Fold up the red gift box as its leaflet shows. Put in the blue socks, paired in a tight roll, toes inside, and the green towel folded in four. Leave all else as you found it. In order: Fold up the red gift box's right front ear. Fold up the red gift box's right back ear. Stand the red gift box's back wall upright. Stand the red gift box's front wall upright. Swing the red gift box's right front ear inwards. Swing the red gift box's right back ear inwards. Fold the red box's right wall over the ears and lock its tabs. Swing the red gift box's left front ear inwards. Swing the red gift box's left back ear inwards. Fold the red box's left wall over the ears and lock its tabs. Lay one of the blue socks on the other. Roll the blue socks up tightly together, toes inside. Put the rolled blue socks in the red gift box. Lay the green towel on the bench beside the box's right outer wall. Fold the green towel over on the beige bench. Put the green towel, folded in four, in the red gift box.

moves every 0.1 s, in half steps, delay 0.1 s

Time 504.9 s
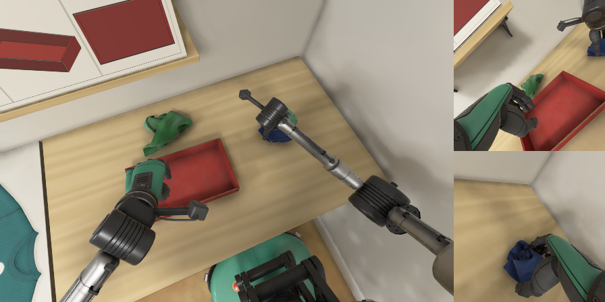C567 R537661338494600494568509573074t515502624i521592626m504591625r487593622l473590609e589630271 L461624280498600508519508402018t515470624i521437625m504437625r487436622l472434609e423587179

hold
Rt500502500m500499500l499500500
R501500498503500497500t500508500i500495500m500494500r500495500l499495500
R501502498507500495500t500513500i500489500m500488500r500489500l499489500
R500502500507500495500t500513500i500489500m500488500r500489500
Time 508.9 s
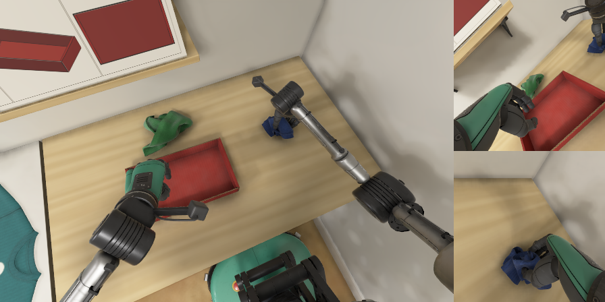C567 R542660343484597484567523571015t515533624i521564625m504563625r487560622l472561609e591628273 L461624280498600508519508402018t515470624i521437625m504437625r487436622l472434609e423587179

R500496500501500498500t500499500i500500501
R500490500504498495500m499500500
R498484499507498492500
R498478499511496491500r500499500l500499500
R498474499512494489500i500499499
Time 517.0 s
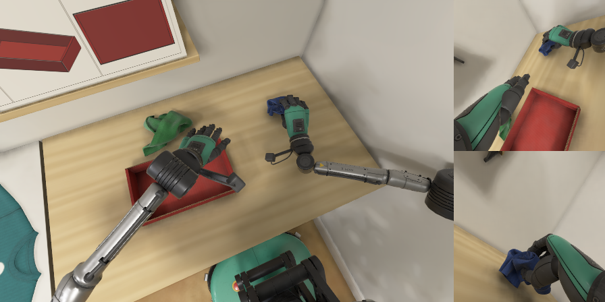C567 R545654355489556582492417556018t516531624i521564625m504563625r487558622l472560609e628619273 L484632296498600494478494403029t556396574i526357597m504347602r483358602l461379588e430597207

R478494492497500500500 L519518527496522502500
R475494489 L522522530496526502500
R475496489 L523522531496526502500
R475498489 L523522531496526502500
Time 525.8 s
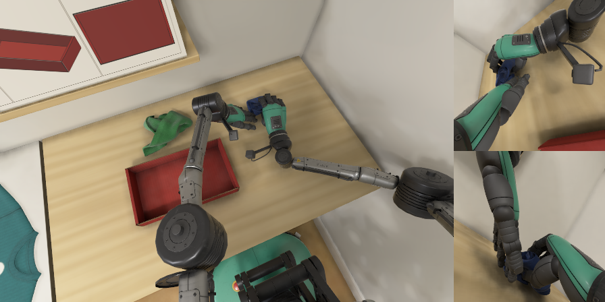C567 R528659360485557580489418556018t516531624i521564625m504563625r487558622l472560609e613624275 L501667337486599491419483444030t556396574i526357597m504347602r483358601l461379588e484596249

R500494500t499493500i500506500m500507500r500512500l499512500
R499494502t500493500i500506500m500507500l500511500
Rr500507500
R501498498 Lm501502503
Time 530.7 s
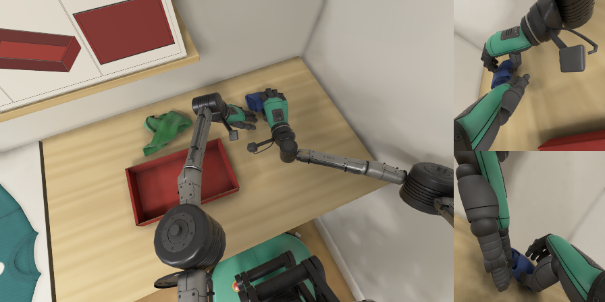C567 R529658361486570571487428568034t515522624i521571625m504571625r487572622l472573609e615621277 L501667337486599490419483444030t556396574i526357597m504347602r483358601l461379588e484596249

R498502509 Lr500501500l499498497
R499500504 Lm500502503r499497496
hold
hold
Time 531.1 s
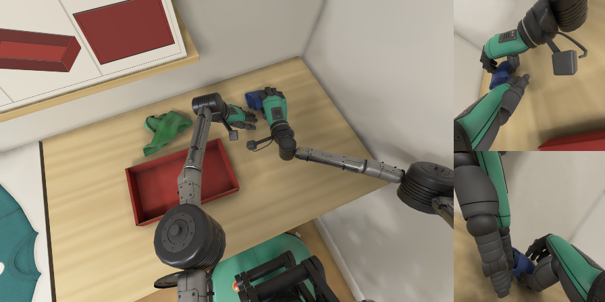C567 R529658363486570570487428569034t515522624i521571625m504571625r487572622l472573609e614621278 L501667337486599490419483444030t556396574i526357597m504346602r483359603l460380588e484596249

Lm500504504
R501498496t500494500i500506500m500506500r500506500l500506500 L497494497m500505505r500497496
R502494489498504499500t500489500i500511500m500511500r500511500l500512500 L489480488499498502500m500504504l500498497
R502488486494506498500t500484500i500516500m500516500r500514500l500516499 L477462475500492500500m500501501r500501500
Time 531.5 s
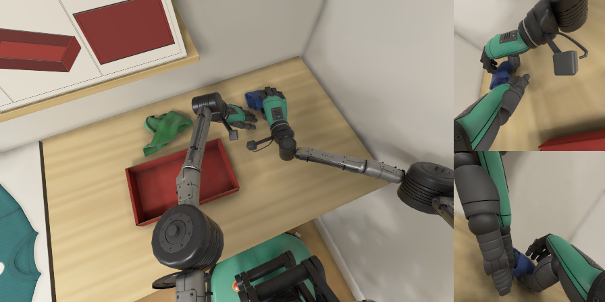C567 R529658362486570570487428569040t515520624i521575625m504575625r487575622l472577609e614621278 L501666337486599490419483444029t556396574i526357597m504349605r482358601l460379588e483596249

R499480489491506498500t500482500i500517500m500517500r500516500l500515497 L465448458503486497500m500498497r500497496
R498474496489504498500t500482500i500517500m500517500r500518500l500514496 L457438449504482493500m500497496
R500472500486504498500t500483499i500516499m500517500r500518500l500513494 L455434439504478493500e382484434
R500472503483502498500t500487499i500512499m500513500r500511499l500510495 L453434435504476493500e395478429
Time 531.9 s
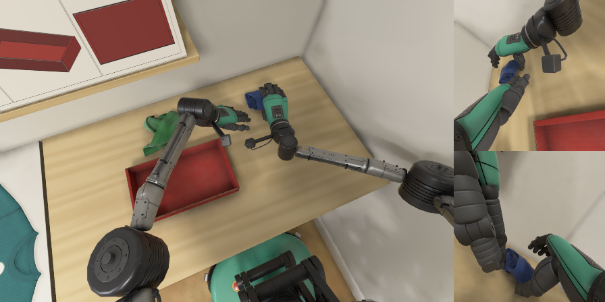C567 R529654360490574566489433574084t515498624i521597625m504596625r487597622l472597606e615620278 L493655328489599492425487435029t556396574i526357597m504348603r483358602l461380588e460597240

R500474503483502498500r500507499l500505497 L450440432504476493500e407478424
R499480504483500498500l500501500 L444446433504476493500m500499500
R499486504484498497500 L440454435505476494500
R499488507484496497500l500500501 L439464436505474494500
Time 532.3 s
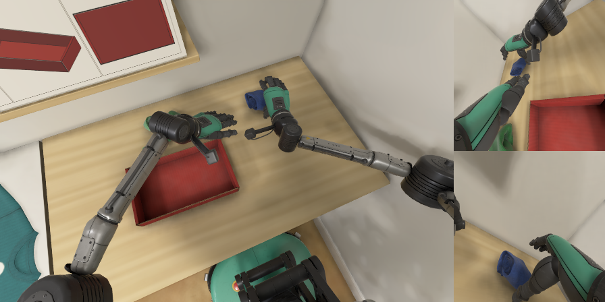C567 R529650361491582557489442581096t515488623i521606624m503606625r487606621l472604602e615617280 L483643314494600495436492423030t556396574i526357597m504346601r483358601l461380588e440593225

R498490509484496497500l500501500 L436472436505474494500m500500499
R495490512483496498500 L432476438508474494500m500499498
R495494512483496498500 L428480437511476494500m500500499
R497492513484496497500 L426484435511476494500m500500501
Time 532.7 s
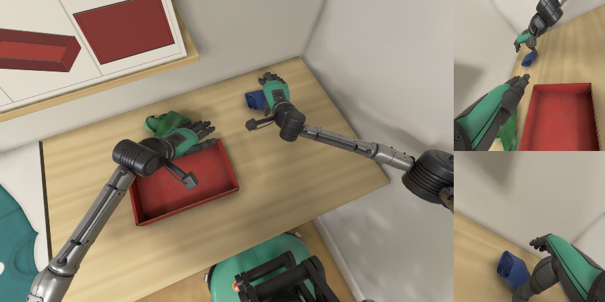C567 R528648362492588547485452587096t515488623i521606624m503606625r487607621l472604602e614614282 L470638302499600500451500413030t556396574i526357597m504346601r483358601l461380588e428591206

R497494513484496497500 L423484436510474495500r500501500
R495494512484496497500 L421486436510474495500r500497496
R496498510483496498500e490482515 L418490439510474495500m500501500
R496498510484496497500 L417492443512474495500m500499498
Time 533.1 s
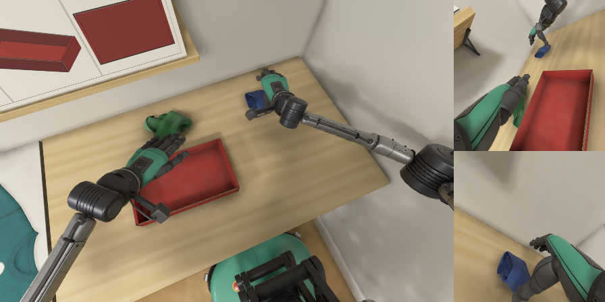C567 R527648364493593537481463591096t515488623i521606624m503606625r487607621l472604602e612611284 L455635289502600509468509406030t556396574i526357597m504346602r483359603l461379588e423587184

R496498510484496497500 L414494449512474495500m500500499
R496500510484494497500 L413496453511476496500
R496500510484494497500 L414500459508476497500m500501501
R496502510486494495500 L411504462508476499500
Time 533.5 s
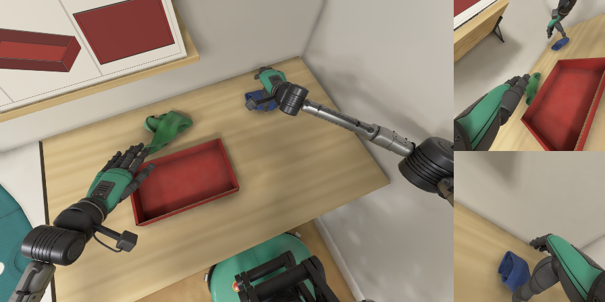C567 R527648366494596526477474594096t515488623i521606624m503606625r487607621l472604602e610608287 L437634279502598518485518403030t556396574i526357597m504347601r483358601l461379588e423580166

R496502510486494495500 L411508462508476499500
R498504509484494497500 L411510462510476501500
R498504509484494497500 L412512461510476501500
R496504507486494498500 L415514463507478501500
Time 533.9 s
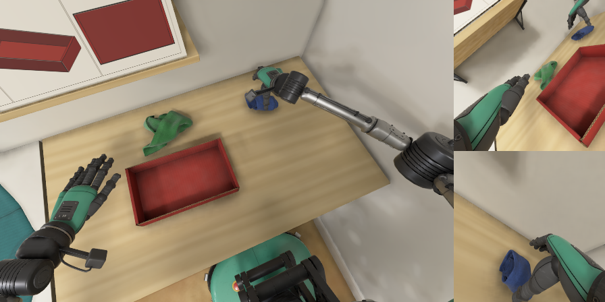C567 R526649368496599515472485595096t515488623i521606624m503606625r487607621l472604602e606606289 L419635271499597525502525403030t556396574i526357597m504347602r483358601l461379588e426575156

R498504506490496499500 L434512472506482500500
R499502504493498499500 L456508480506488500500r500501500
L478504489r499497496
Ll500501501
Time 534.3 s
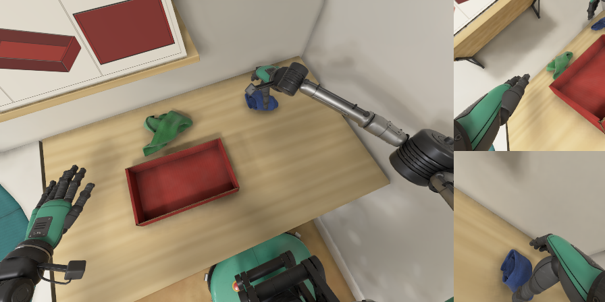C567 R525649369497600508470492595096t515488623i521606624m503606625r487607621l472604602e603605290 L407637266496596529513529405030t556396574i526357597m504347602r483360603l461379588e428572151

Ll499498497
hold
Lr500497496
hold
R500506500500498500500
R498516499498498499500 Ll500498497
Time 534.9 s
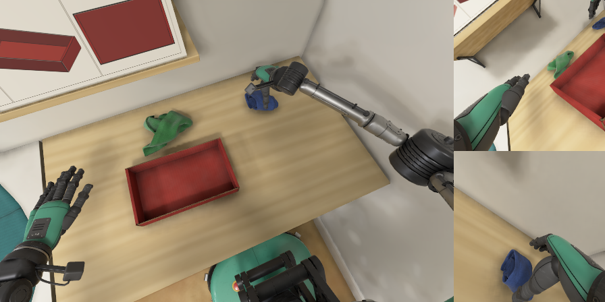C567 R525649369497600508470492595096t515488623i521606624m503606625r487607621l472604602e603604290 L407637266496596529513529405030t556396574i526357597m504347602r483358601l460379588e428572151

R497526497497498497500
R497534495494498498500
R497538495494498498500 L500500500
R498540499494498498500
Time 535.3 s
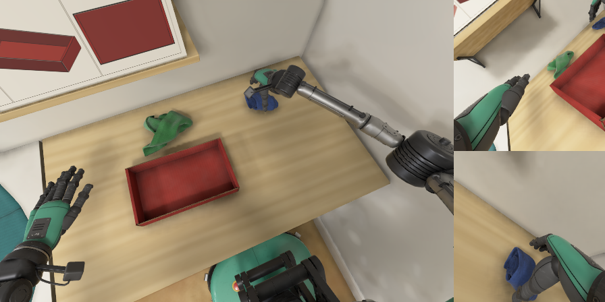C567 R525654368498600506468494595096t515488623i521606624m503606625r487607621l472604602e601606289 L407637266496596529513529405030t556396574i526357597m504347602r483358601l461380588e428572151

R500534500496500499500
R500526500496500499500
R500514500
hold
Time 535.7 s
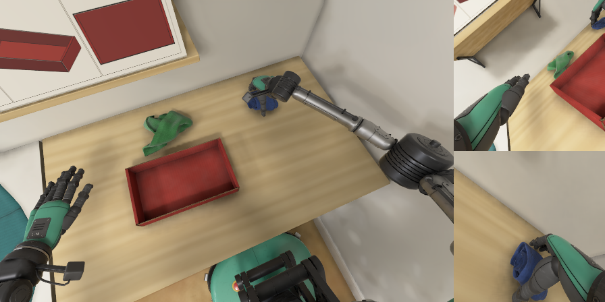C567 R525661368499600502468498595096t515488623i521606624m503606625r487607621l472604602e598607289 L407637266496596529513529405030t556396574i526357597m504347602r483358601l461380588e428572151

hold
hold
Rt500508501i500497501m501496500r500495500l500497502
Rt500514501i500491501m501491500r500490500l500493504
Rt500515501i500489501m500488500r500487500l500492504
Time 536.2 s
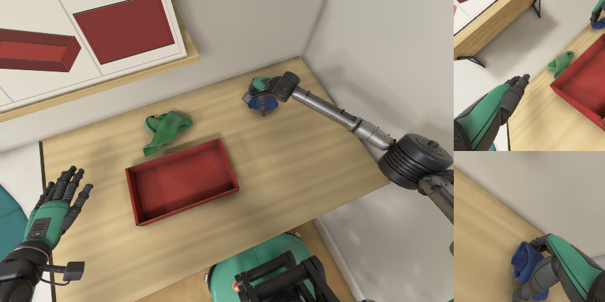C567 R525662368500600502468498595096t515492624i521604625m504604625r487603621l472603603e598608288 L407637266496596529513529405030t556396574i526357597m504347602r483358601l461380588e428572151

Rt500513500i500488500m500488500r500487500l501492504
Rt500513500i500489500m500488500r500487500l501491503
Rt500514500i500489500m500488500r500487500l500493503
Rt500514500i500488500m500488500r500488500l500491502
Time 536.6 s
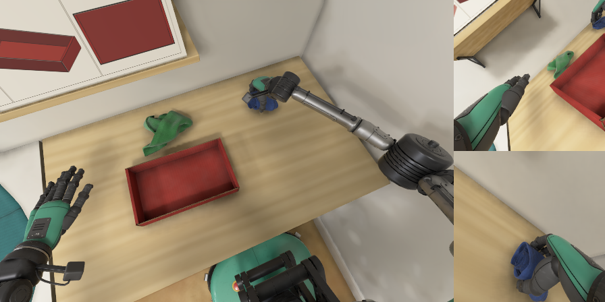C567 R525662368500600502468498595063t515510624i521588626m504588625r487586621l473591608e598608288 L407637266496596529513529405030t556396574i526357597m504347602r483358601l461379588e428572151

Rt500510500i500489500m500488500r500488500l500488501
Rt500502500i500489500m500489500r500495500l500489500
Rt500501500i500495500m500495500r500495500l500491499
Rt500498500i500499500m500499500r500496500l500497499
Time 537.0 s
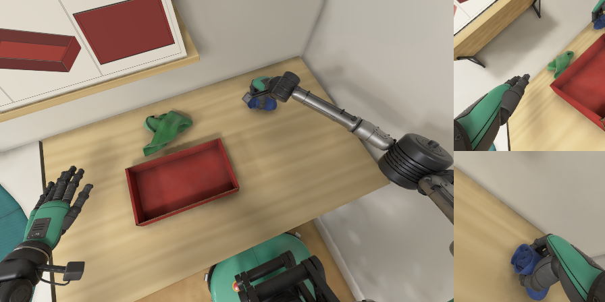C567 R525662368500600502468498595039t515520624i521574626m504574625r487575621l473578610e598608288 L407637266496596529513529405030t556396574i526357597m504347602r483358601l461379588e428572151

Rt500505499i500498499m500499499r500494500l500494500
Rt501509498i500495499m500497499
Rt501512498i500494499
Ri500495500m500497500r500498500l500498500
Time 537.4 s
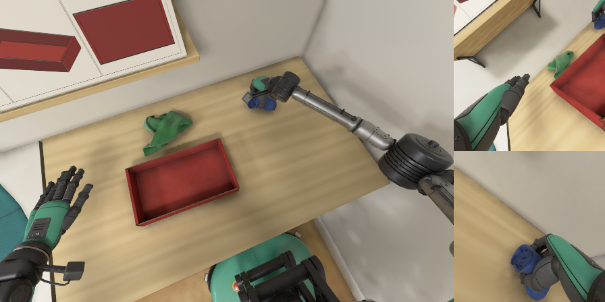C567 R525662368500600502468498595032t515525623i521571625m504572625r487569622l472571609e598608288 L407637266496596529513529405030t556396574i526357597m504347602r483358601l461379588e428572151

Rt500507499i500496500m500497500r500498500l500498500
Rt500503500m500497500r500497500l500497500
Rt500500501r500496500l500496500 Ll500501501
Rm500498500l500496500 Ll499498497
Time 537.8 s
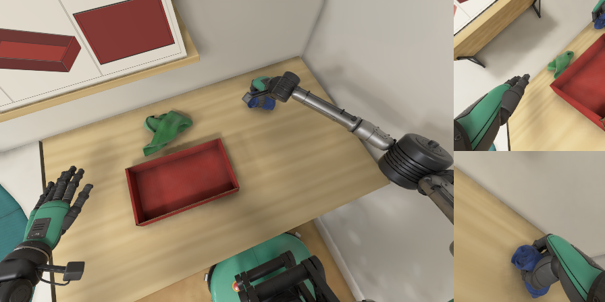C567 R525662368500600502468498595023t516530623i521567625m504569625r487567622l472568609e598608288 L407637266496596529513529405030t556396574i526357597m504347602r483358601l461379588e428572151

Rt500499500r500497500
Rl500498500
Rt499499500r500498500
hold
Ll500498497
hold
Rt500500501i500500501
Lr500501500
Lr500497496
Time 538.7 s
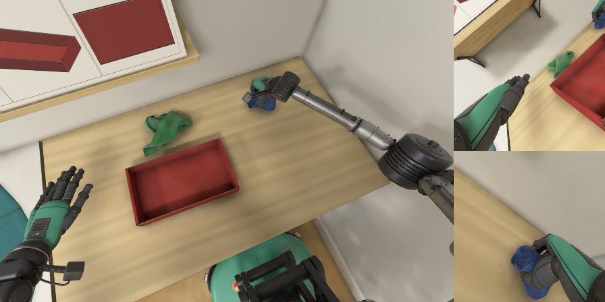C567 R525662368500600502468498595026t515526624i521567625m504568625r487563622l472564609e598608288 L407637266496596529513529405030t556396574i526357597m504347602r483358601l461380588e428572151

Rt500502499i500498499m500498500r500498500l500498500
hold
Rr500498500
Ri500499500
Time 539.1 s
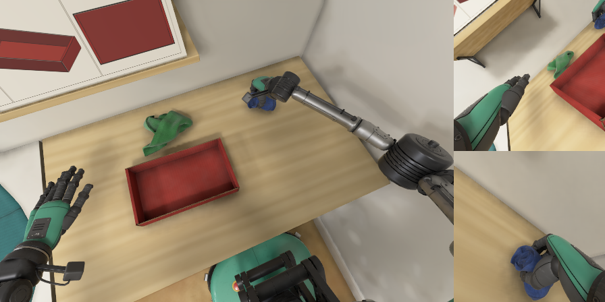C567 R525662368500600502468498595024t515527624i521566625m504566625r487561622l472563609e598608288 L407637266496596529513529405030t556396574i526357597m504347602r483358601l461380588e428572151

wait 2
R498478499500498500500e509488505
R498456496502496501500e516480509
R497438495502494501500 Le498508499
R495436490502490501500
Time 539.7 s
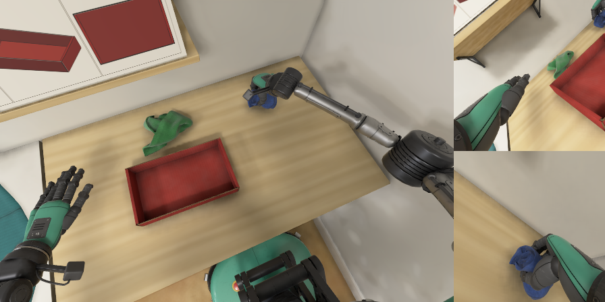C567 R524657367499600502466497594024t515527624i521566625m504566625r487561622l472563609e599606289 L407637266496596529513529405030t556396574i526357597m504347602r483358601l461380588e428572151

R489444485502480501500
R481454476502472501500
R474462466502468501500 Lr500501500
R463464457502466504500 Lr499497496
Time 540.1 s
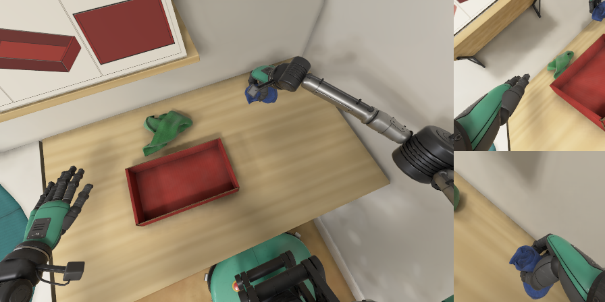C567 R522646364498600504452496588024t515527624i521566625m504566625r487561622l472563609e603603290 L407638266496596529513529405030t556396574i526357597m504347602r483358601l461379588e428573151

R457466449500466503500
R452470442500466503500
R449474437502468501500
R446480434500468503500 Lr500497496
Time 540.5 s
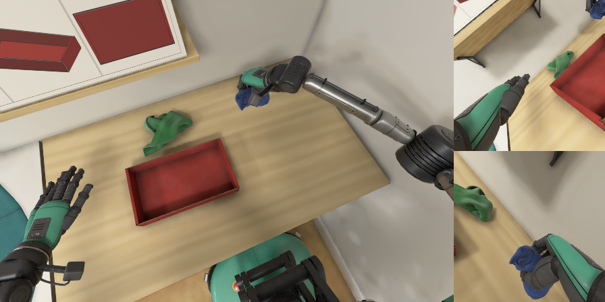C567 R513639353495600504433494574024t515527624i521565625m504566625r487561622l472563609e605602291 L407637266496596529513529405030t556396574i526357597m504347602r482358601l461379588e428573151

R444484433500466503500e490498502
R444486433500466503500e487496502
R446490434502468501500
R447494435500468503500
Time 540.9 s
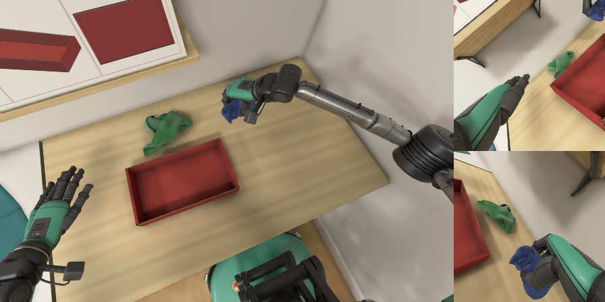C567 R502636339493600504418492557024t515527624i521565625m504566625r487561622l472563609e603602291 L407637266496596529513529405030t556396574i526357597m504347602r483358601l461379588e428573151

R449498437500468503500
R451498438500468503500
R450500435499468502500
R449500431499468502500 Ll500501501
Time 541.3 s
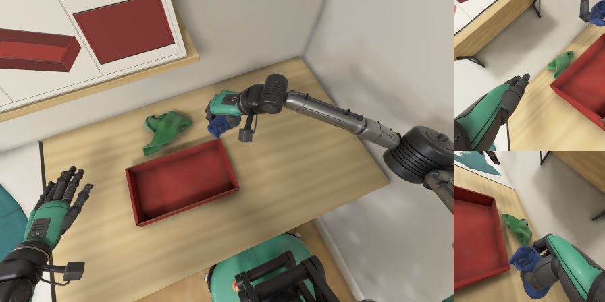C567 R492636326491600503407491537024t515527624i521565625m504566625r487561622l472563609e598603290 L407638266496596529513529405030t556396574i526357597m504347602r483358601l461379588e428573151

R448502428500468503500 Ll500498497
R448502428500468503500
R447502430499470502500
R447502433499470502500
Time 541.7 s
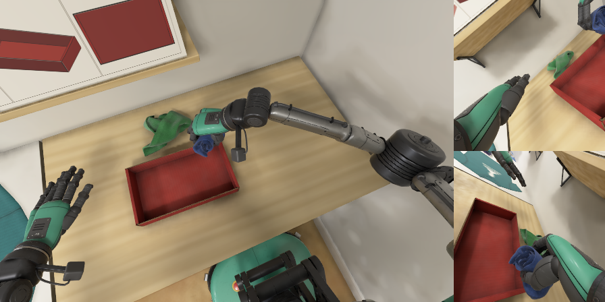C567 R481637311490599501402490515024t515527624i521565625m504566625r487561622l472563609e592605290 L407638266496596529513529405030t556396574i526357597m504347602r483358601l461380589e428573151

R446504434500468503500e457498494
R447506435500468503500 Ll499498497
R448506441500468503500
R450506445499470502500
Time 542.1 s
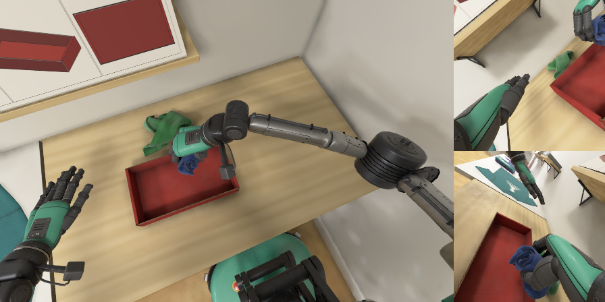C567 R470638298489599499401489493024t515527624i521565625m504566625r487561622l472563609e582605288 L407638266496596529513529405030t556396574i526357597m504347602r483358601l461379588e428573151

R449512452499472502500
R450520457499476502500
R452538461502480501500
R454552465502482501500
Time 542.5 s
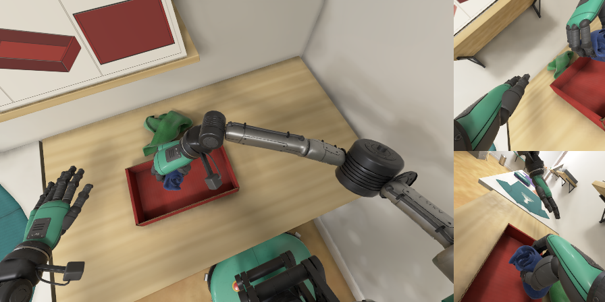C567 R460641288488599496404488475024t515527624i521565625m504566625r487561622l472563609e571605284 L407637266496596529513529405030t556396574i526357597m504347602r483358601l461380588e428573151

R463552473500486500500e459502477
R476538482499492502500e472492489
R490518494502496501500
R497504497
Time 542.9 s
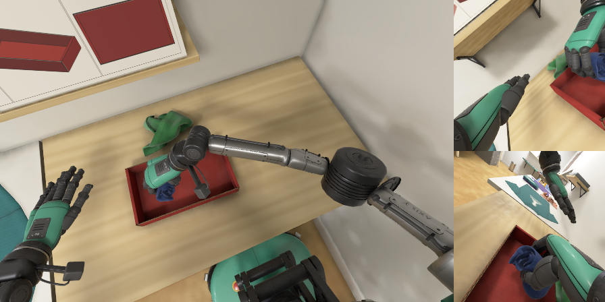C567 R453651283489599495407488467024t515527624i521565625m504566625r487561622l472563609e562606280 L406637266496596529513529405030t556396574i526357597m504347602r483358601l461380588e428573151

R500500500
hold
hold
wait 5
R497506497
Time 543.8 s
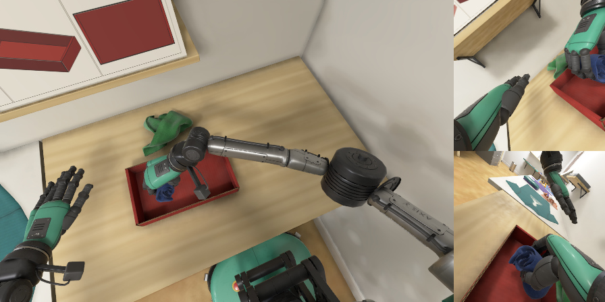C567 R453651283488599496407488466024t515527624i521565625m504566625r487561622l472563609e562605279 L407638266496596529513529405030t556396574i526357597m504347602r483358601l461379588e428573151

R493514496e493496499
R488522492e489490498
R484524491e483488495
R482526490e479488490
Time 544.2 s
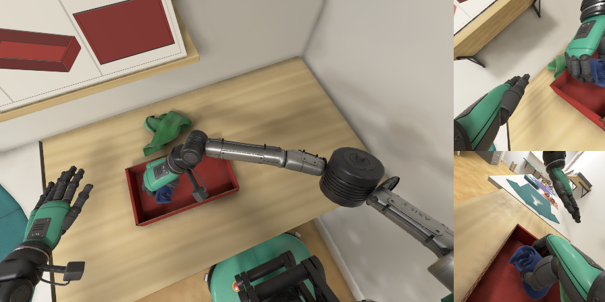C567 R451654282489599496407488466024t515527624i521565625m504566625r487561622l472563609e560605279 L407638266496596529513529405030t556396574i526357597m504347602r483358601l461379588e428573151

R481526489e476490487
R478520489500500500500e471488485 Lr500501500
R476518487501500498500e467492479 Lr500497496
R479514490e472496481
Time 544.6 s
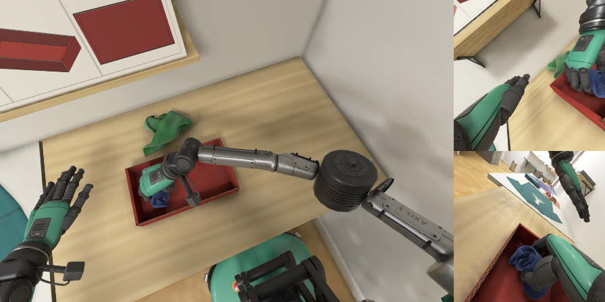C567 R447659280489599496407488466024t515527624i521565625m504566625r487561622l472563609e555602276 L407638266496596529513529405030t556396574i526357597m504347602r483360603l461379588e428573151

R484508491501500498500
R493504496
Ll500501501
Ll500498497
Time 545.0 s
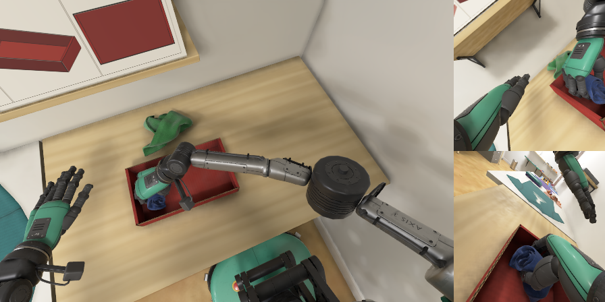C567 R444661279490599496407490466024t515527624i521565625m504566625r487561622l472563609e550601273 L407638266496596529513529405030t556396574i526357597m504347602r483358601l461379588e428573151

hold
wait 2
R503498500499500502500t500500501i500501501m500501501r500501500l500501500
Rt499490502i500511502m500511502r500513502l499511502
R504500501497500503500t499477501i500524501m500522501r500525502l498524500 Ll499498497
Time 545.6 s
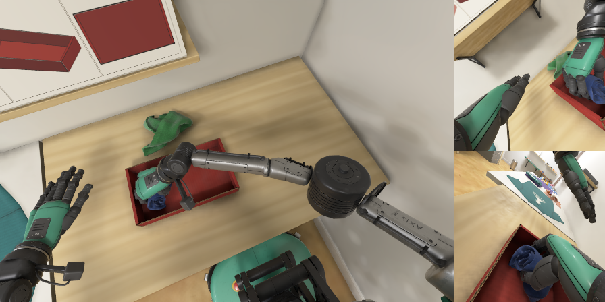C567 R444661279490599496407489466025t515526625i521567626m504567626r487562622l472563609e551602273 L407638266496596529513529405030t556396574i526357597m504347602r483358601l461379588e428573151

Rt500473500i500527499m500525500r501529500l498527498
R503500503500500503500t500480499i500519498m500518499l500521496
R502498501500500503500m500510499r500513498l502512496
R504498501499500504500t500497499 Lr500501500
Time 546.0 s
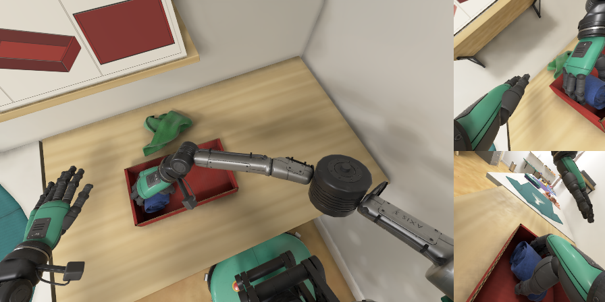C567 R445661279488599496407487466080t515499625i521595626m504593626r488592623l470594608e552602274 L407638266496596529513529405030t556396574i526357597m504347602r483358601l461380588e428573151

R503498500 Lr499497496
R504500501
R503500503499500502500l500503499
R504498501499500504500
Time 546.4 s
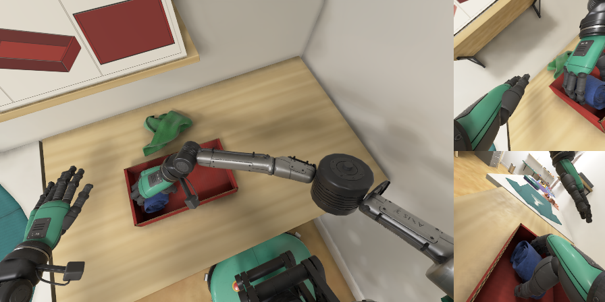C567 R445661279486599495407485466083t515498624i521596625m504596626r487597622l473595607e554603275 L407637266496596529513529405030t556396574i526357597m504347602r482358602l461380588e428573151

R504498501499500504500 Lr500497496
Re506494508
R502500501499500502500
R502498501499500504500
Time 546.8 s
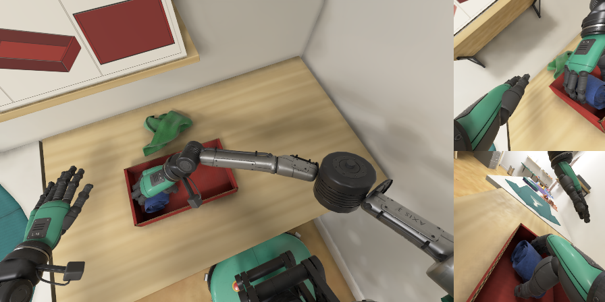C567 R446661279484599494407483466083t515498624i521596625m504596626r487597622l472597606e555604276 L407638266496596529513529405030t556396574i526357597m504347602r483358601l461380588e428573151

R504498501
R506496502496500507500
R504492501494500513500
R506490502493500520500e531514514
